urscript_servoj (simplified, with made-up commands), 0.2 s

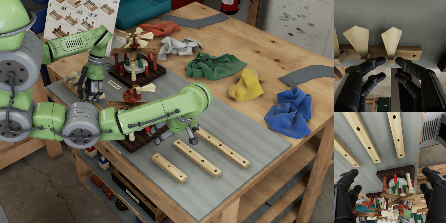R joints 35 -17 76 47 148 151 -72, 454 -318 1023, 13 48 -87, -97 26 0, 124, tips 19 -70 147, 18 70 147, -18 70 146, -18 -70 146. L joints -7 -10 78 18 129 139 -138, 422 146 923, -39 0 -92, -2 -100 0, 18, tips 18 17 147, 18 -17 146, -18 -17 146, -18 17 146. Torso joints 823. Base. Camera -177 -999 1885, 51 57 -64, 73 -68 -2
right: servoj([0.6166, -0.3020, 1.3316, 0.8191, 2.5873, 2.6304, -1.2570])
right: rq_move(4)
right: set_thumb([0.019, -0.070, 0.147])
right: set_index([0.018, 0.070, 0.147])
right: set_middle([-0.018, 0.070, 0.146])
right: set_ring([-0.018, -0.070, 0.146])
left: servoj([-0.1174, -0.1744, 1.3587, 0.3118, 2.2536, 2.4342, -2.3999])
left: rq_move(219)
left: set_thumb([0.018, 0.017, 0.147])
left: set_index([0.018, -0.017, 0.146])
left: set_middle([-0.018, -0.017, 0.146])
left: set_ring([-0.018, 0.017, 0.146])
set_torso([0.823])
set_base([0.000, 0.000, 0.0000])

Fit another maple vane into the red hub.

right: rq_move(2)
right: set_thumb([0.019, -0.071, 0.147])
right: set_index([0.018, 0.070, 0.146])
left: servoj([-0.1180, -0.1755, 1.3554, 0.3167, 2.2573, 2.4298, -2.3949])
left: set_thumb([0.018, 0.017, 0.146])
left: set_index([0.018, -0.018, 0.147])
left: set_ring([-0.018, 0.017, 0.147])
set_base([0.000, 0.000, 0.0001])
